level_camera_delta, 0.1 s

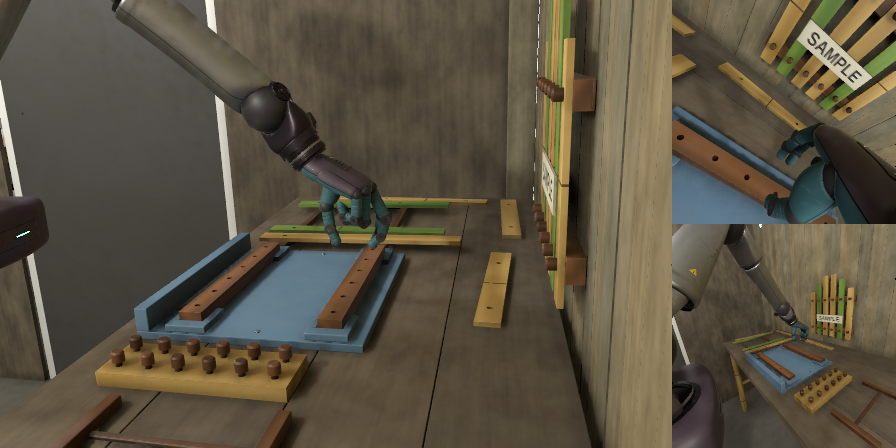R 15 266 910, 3 100 1, 97 -2 -25, 44, tips 15 17 124, 23 77 126, 6 77 125, -10 40 66, -21 39 60. Base. Camera 362, -1 26 97, 100 5 0

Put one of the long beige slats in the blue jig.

R500500500500500500499t500499500i500501500m500501500r500500500l500500500 B500502500
